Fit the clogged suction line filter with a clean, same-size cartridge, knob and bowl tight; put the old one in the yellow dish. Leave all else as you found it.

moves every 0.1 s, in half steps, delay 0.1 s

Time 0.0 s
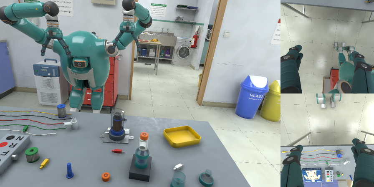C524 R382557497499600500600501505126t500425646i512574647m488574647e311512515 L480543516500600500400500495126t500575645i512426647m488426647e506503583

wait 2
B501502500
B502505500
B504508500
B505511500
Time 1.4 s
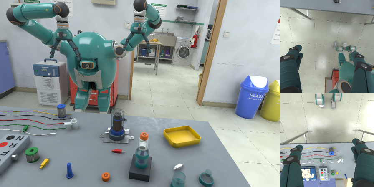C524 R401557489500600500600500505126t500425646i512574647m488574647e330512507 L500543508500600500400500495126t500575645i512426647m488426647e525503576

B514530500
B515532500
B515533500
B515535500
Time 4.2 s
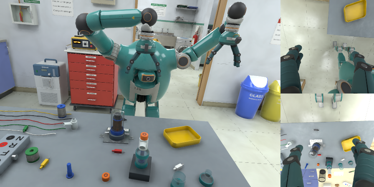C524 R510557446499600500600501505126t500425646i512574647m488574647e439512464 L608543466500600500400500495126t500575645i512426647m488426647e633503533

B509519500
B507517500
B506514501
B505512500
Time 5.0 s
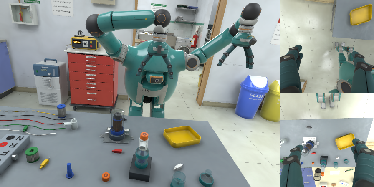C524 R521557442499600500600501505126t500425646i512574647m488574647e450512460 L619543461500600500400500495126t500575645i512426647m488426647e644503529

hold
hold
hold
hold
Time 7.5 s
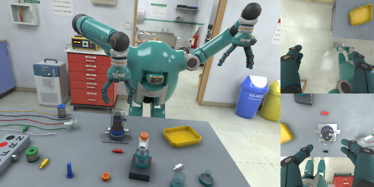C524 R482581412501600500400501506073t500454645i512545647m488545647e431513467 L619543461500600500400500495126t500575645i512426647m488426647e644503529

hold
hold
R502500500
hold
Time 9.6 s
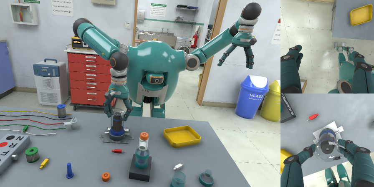C524 R484597412501600500408501539051t500465646i512533647m488534647e434517463 L619543461500600500400500495126t500575645i512426647m488426647e644503529

Rt500536486i500473492m500473492
Rt500544479i500466488m500466488
R500500500500492502500t500542480
R500498500500452502500t500544479i500464487m500463487
R500498502500408500500
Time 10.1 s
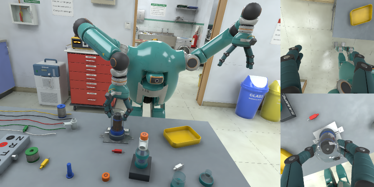C524 R485597412500600500403500526049t500467645i512533646m488533646e434518463 L619543461500600500400500495126t500575645i512426647m488426647e644503529

R498498500500386500500e488516498
R498498500500382500500
R498498500500384500500e490514498
R498498500500384500500
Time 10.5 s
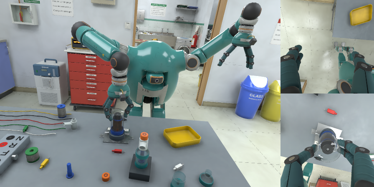C524 R484597412500600500417500444048t500467645i512533646m488533646e432522462 L619543462500600500400500495126t500575645i512426647m488426647e644503529

R498498498500382500500e494512497
R498498498500382500500
R500498498500384500500
R500498498500384500500e496512497
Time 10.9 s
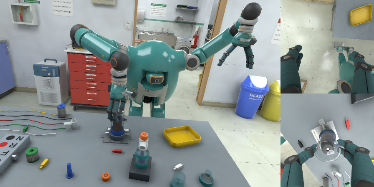C524 R484597412500600501489501401048t500467645i512533646m488533646e430525461 L619543462500600500400500495126t500575645i512426647m488426647e644503529

R500498498500384500500
R500498498500384500500
R500498498500384500500e496508499
R502498498500382500500
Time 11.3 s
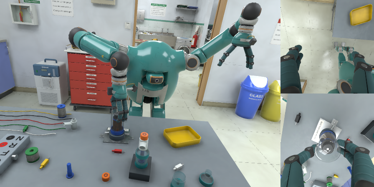C524 R484597412499600500569501427048t500467645i512533646m488533646e429527461 L619543461500600500400500495126t500575645i512426647m488426647e644503529

R502498498500382500500
R502498498500382500500e496512497
R504498499500384500500
R504498499500384500500e498510498
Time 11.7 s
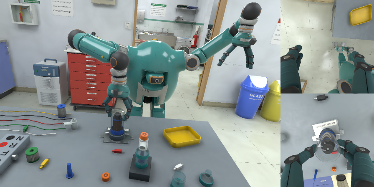C524 R484597412500600500600500506048t500467645i512533646m488533646e428530461 L619543461500600500400500495126t500575645i512426647m488426647e644503529

R504498501500382500500
R504498501500382500500e500504498
R504500501500382500500
R504500501500384500500
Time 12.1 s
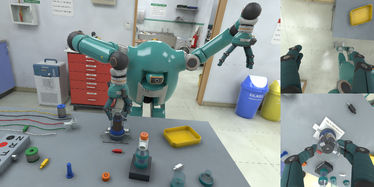C524 R484597412500600500560500580048t500467645i512533646m488533646e427532460 L619542461500600500400500495126t500575645i512426647m488426647e644503529

R504498503500382502500
R504498503500382502500t500534487i500472492m500471492e498506500
R502500502500382500500t500512497i500490498m500490498
R502500502500392500500t500499500i500501500m500501500
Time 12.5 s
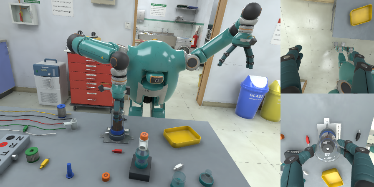C524 R484597412500600500477500597049t500466645i512533646m488533647e427535460 L619543461500600500400500495126t500575645i512426647m488426647e644503529

R502500502500432500500t500498500i500502500m500502500
R502500500500474500500t500498500i500503500m500503500e500496502
Rt500497500i500504500m500504500
Rt500495500i500506500m500505500
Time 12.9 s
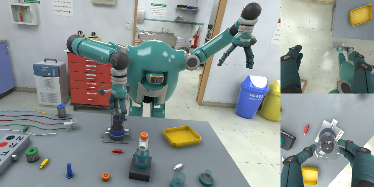C524 R484596412500600500448500586056t500463645i512536646m488536647e427535460 L619543461500600500400500495126t500575645i512426647m488426647e644503529

hold
R498500500i500503500
R498500500500508500500t500499501i500501500
R500500500500548500500
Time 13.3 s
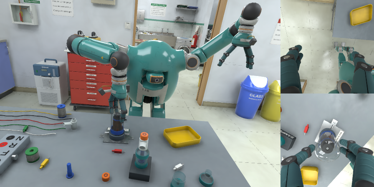C524 R484596412500600500450500587064t500459645i512540646m488540647e427535460 L619543461500600500400500495126t500575645i512426647m488426647e644503529

R500500500500588500500
R500500500500608500500e504486503
R500500500500612500500
R500498500500612500500
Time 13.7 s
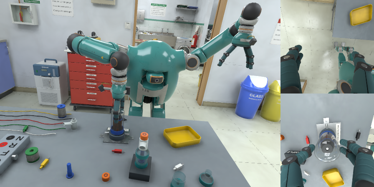C524 R484597412500600500521500598064t500459646i512540646m488540646e427533460 L619543461500600500400500495126t500575645i512426647m488426647e644503529

R500498500500612500500e501486504
R500500500500612500500
R500500500500614500500
R500500500500614500500e504492501
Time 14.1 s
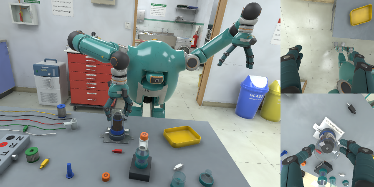C524 R484596412499600500587501549064t500459646i512540646m488540646e428531460 L619543461500600500400500495126t500575645i512426647m488426647e644503529

R500500500500612500500
R500500500500612500500e504488503
R500500500498614500500
R500500500500614500500e504486503
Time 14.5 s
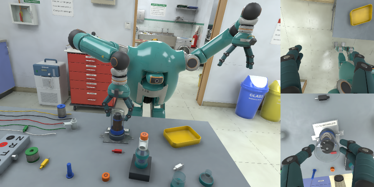C524 R484597412499600500595501468064t500459646i512540646m488540646e429529461 L619543461500600500400500495126t500575645i512426647m488426647e644504529

R500500500500612498500
R500500498500612500500
R500502500500612500500e506486503
R500498500500612500500
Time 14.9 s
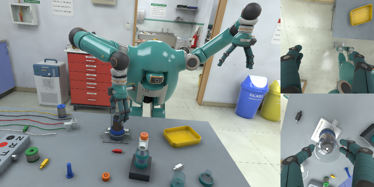C524 R484597412500600501539501408064t500459646i512540646m488540646e430526461 L619543461500600500400500495126t500575645i512426647m488426647e644503529

R500498500500612500500
R500500500500612500500e503486505
R500500500498604500500
R500500500498566500500
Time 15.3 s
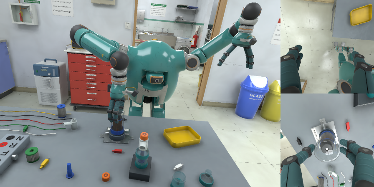C524 R484596412500600500460500408064t500459646i512540646m488540646e431523462 L619543461500600500400500495126t500575645i512426647m488426647e644503529

R500500500500524500500t500504500i500496500m500496500
Rt500512500i500488500m500488500
Rt500512500i500488500m500488500
Rt500504500i500497500m500498500
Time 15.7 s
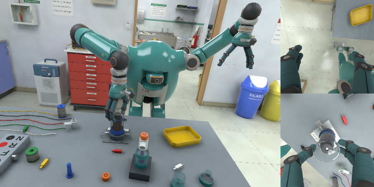C524 R484596412500600500450500413051t500464646i512533647m488533647e431523462 L619543461500600500400500495126t500575645i512426647m488426647e644503529

Rt500512497i500494499m500493499
Rt500529489i500480494m500480494
Rt500543479i500467488m500467488
Rt500542479m500467488
R498498498500492500500t500544478i500465487m500464487
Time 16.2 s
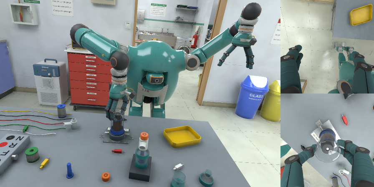C524 R484597412500600501450500413048t500467645i512532646m488532646e431523462 L619543462500600500400500495126t500575645i512426647m488426647e644503529

R498498498500452500500
R498498498500410500500t500544479e496506499
R498496498500390500500
R500496498500384500500
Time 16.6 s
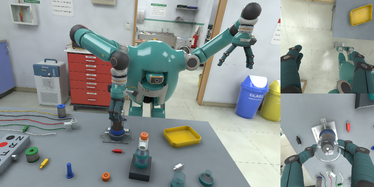C524 R484597412499600500503500400048t500467645i512532646m488532646e430525461 L619543462500600500400500495126t500575645i512426647m488426647e644503529

R501496496500382500500e496512497
R501496496500384500500
R500496498500384500500
R500496498502384500500e498508498
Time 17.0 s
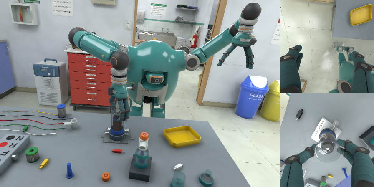C524 R484597412500600500577500437048t500467645i512532646m488532646e428528461 L619543462500600500400500495126t500575645i512426647m488426647e644503529

R502496498502384500500
R502494498500382500500
R502494498500382500500e498510498
R502494498500384502500
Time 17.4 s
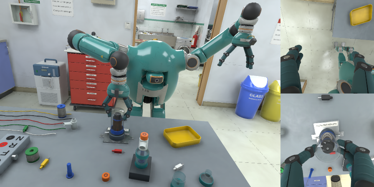C524 R484596412500600500598500518048t500467645i512532646m488532646e428530461 L619543461500600500400500495126t500575645i512426647m488426647e644503529

R502494498500384502500e500506498
R502494500500384500500
R502494500498386500500e498504500
R502494500498384500500
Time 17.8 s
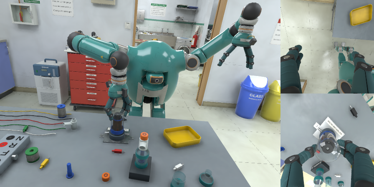C524 R484596412500600500551500586048t500467645i512532646m488532646e427532460 L619543461500600500400500495126t500575645i512426647m488426647e644503529

R502494500500384502500
R502494500500384502500e500506498
R502492502498384500500
R502492502498394500500
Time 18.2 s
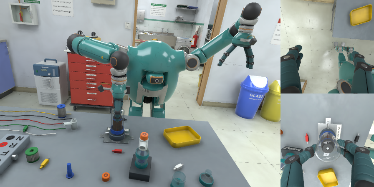C524 R485595412501600500467501595048t500468645i512533646m488532646e427534460 L619543461500600500400500495126t500575645i512426647m488426647e644503529

R498500502500434502500
R498502500500476500500
R500502500500496500500
hold
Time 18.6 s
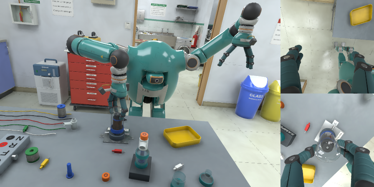C524 R484595412500600500441501581048t500468645i512533646m488532646e426536460 L619543461500600500400500495126t500575645i512426647m488426647e644503529

R500496500500504500500
R500478500500528500500e501484504
R500454500500556500500e505468507
R500432500500582500500e509460508
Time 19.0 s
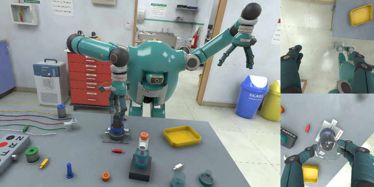C524 R484590412500600499459501591048t500468645i512533646m488532646e427532461 L619543461500600500400500495126t500575645i512426647m488426647e644503529

R500420500500602500500e511460508
R500414498500610500500e512458510
R497418493500610500500e517460507
R484434475500612500500e517468505
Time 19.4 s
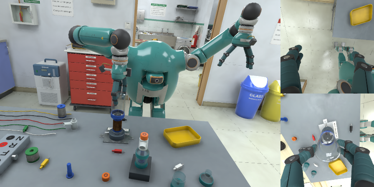C524 R484573411500600499536501593048t500468645i512533646m488532646e430523462 L619543461500600500400500495126t500575645i512426647m488426647e644503529

R469460454500612500500e521482497
R459494442500612500500e520496491
R456520438500610500500e519510485
R455540440500610500500e517516483
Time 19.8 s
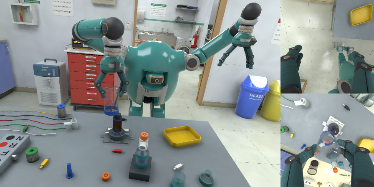C524 R476570400500600500593500536048t500468645i512533646m488532646e434522461 L619543461500600500400500495126t500575645i512426647m488426647e644503529

R461554445500610500500e517522483
R469562454498610500500e511526484
R476572463498612502500e509532483
R482576473498610502500e506528487
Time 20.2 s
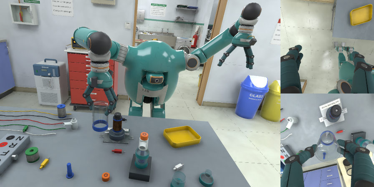C524 R469583390500600500590500455048t500468645i512533646m488532646e437528457 L619543461500600500400500495126t500575645i512426647m488426647e644503529

R487584482500608500500e504530489
R492578488498598500500
R495574495498580500500
R498558500500548500500
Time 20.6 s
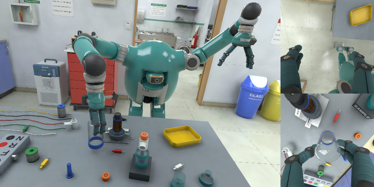C524 R467600387500600501538501408048t500468645i512533646m488532646e437534454 L619543461500600500400500495126t500575645i512426647m488426647e644503529

R500534500t500534487i500472492m500472491
R502516500t500512497i500490498m500490498
Rt500499500i500501500m500501500
Rt500498500i500502500m500502500
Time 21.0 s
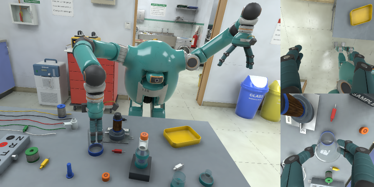C524 R467605387500600501531501405051t500466645i512534646m488533646e437536454 L619543462500600500400500495126t500575645i512426647m488426647e644503529

Rt500498500i500503500m500503500
Rt500497500i500504500m500504500
Rt500492500i500508500m500508500
Ri500506500m500506500
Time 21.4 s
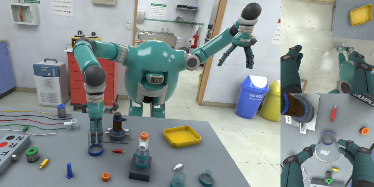C524 R467605387500600501531501405060t500461645i512538646m488538646e437537454 L619543461500600500400500495126t500575645i512426647m488426647e644503529

Rt500496500
R500496500500504500500
R500480500498526500500
R500460500498552500500e505474505
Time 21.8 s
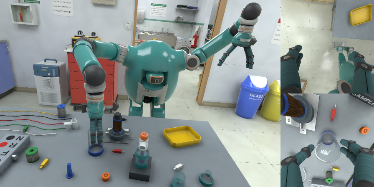C524 R467603387500600500523500403067t500457645i512542646m488542646e437536454 L619543461500600500400500495126t500575645i512426647m488426647e644503529

R503444505500578500500e507464507
R508440512500598500500e504460511
R520448528500606500500e493458519
R529460543500606498500t500505500i500496500m500496500e484458524
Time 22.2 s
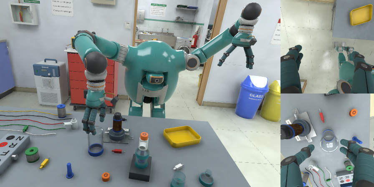C524 R469592390500600500458500409067t500457645i512542646m488542646e437527457 L619543461500600500400500495126t500575645i512426647m488426647e644503529

R536474553500608498500t500512500i500488500m500488500e483458526
R539482555500608500500t500512499i500491500m500491500e488462524
R541488556500606500500t500502500i500498500m500498500e494460523
R539494557500606498500t500502500i500498500m500498500e496462522
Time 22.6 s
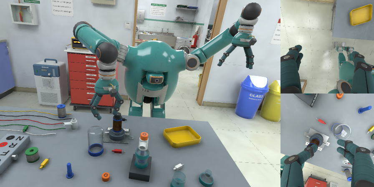C524 R478587402500600500406500466048t500468645i512533646m488533646e435518462 L619543461500600500400500495126t500575645i512426647m488426647e644503529

R537506555500600498500t500518496i500485497m500485497
R534520550500584498500t500502500i500497500m500497500
R521532530500552500500t500509498i500492499m500492499
R508536512502520500500t500492502i500504501m500504501
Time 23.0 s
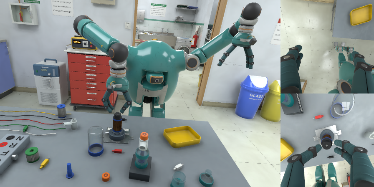C524 R484591412500600499403501525034t500475644i512526645m488526646e434514465 L619543462500600500400500495126t500575645i512426647m488426647e644503529

R502526502
Ri500504501
hold
hold
R500500500500502500500t500504500i500497500m500497500
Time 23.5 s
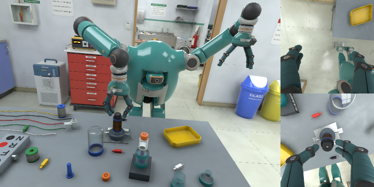C524 R484594412500600500404500526043t500469645i512529646m488529646e434515464 L619543462500600500400500495126t500575645i512426647m488426647e644503529

Rt500511500i500489500m500489500
Rt500511500i500489500
Rt500511500i500489500m500489500
Rt500503499i500498499m500498499
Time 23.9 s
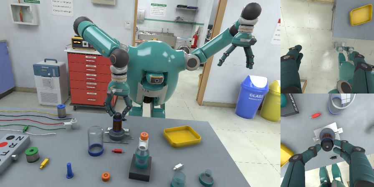C524 R484594412500600500404500527024t500479645i512520646m488520646e434515464 L619543461500600500400500495126t500575645i512426647m488426647e644503529

Rt500515493i500489496m500490496
Rt500530483i500478490m500479490
Rt500538475i500471485m500471485
R498498500500492500500m500473486
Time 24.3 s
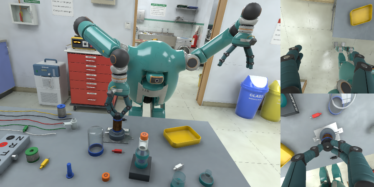C524 R485595412500600500404500527016t500483644i512515645m488516645e434515464 L619543461500600500400500495126t500575645i512426647m488426647e644503529

R498498500500452500500t500537476i500471485m500472486e498502500
R498498500500410500500
R498498500500390500500
R498498500500386500500e488516498
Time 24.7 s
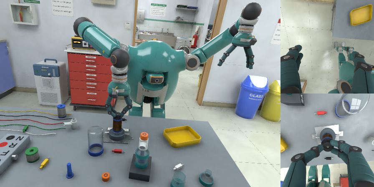C524 R485595412500600500401500483015t500483643i512515645m488516644e433518463 L619543462500600500400500495126t500575645i512426647m488426647e644503529

R498498498500386500500
R498498498500386500500
R498498498500386498500e490514498
R498498498500386498500
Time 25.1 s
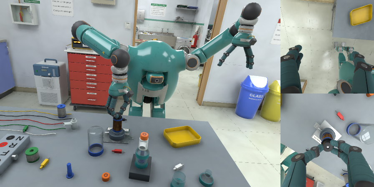C524 R484595412500600501447500415015t500483643i512515645m488515644e431521462 L619543462500600500400500495126t500575645i512426647m488426647e644503529

R499498496500386500500
R501498496500384500500e496512497
R501498496500384500500
R501496496500386500500
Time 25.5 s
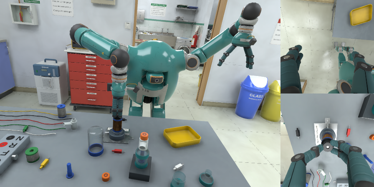C524 R484594412500600501529501404015t500483644i512515645m488515644e430524462 L619543462500600500400500495126t500575645i512426647m488426647e644503529

R501498496500386500500e496510497
R503498496500386500500
R502498498500386500500
R502498498500386500500e498508498
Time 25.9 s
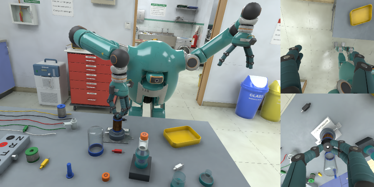C524 R484594412499600500591501458015t500483644i512515645m488515644e429527461 L619543462500600500400500495126t500575645i512426647m488426647e644503529

R504498499500384500500
R504498499500384500500
R504498499500386500500
R504498501500386502500e500506498
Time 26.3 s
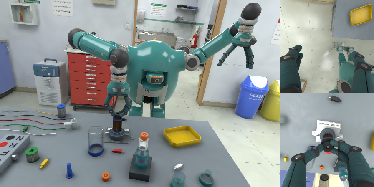C524 R484594412500600500592500540015t500483643i512515645m488515644e428530461 L619543461500600500400500495126t500575645i512426647m488426647e644503529

R504498501500384502500
R502498500500384500500
R502498502500386500500e496508499
R502498502500386500500t500529484i500478490m500478490
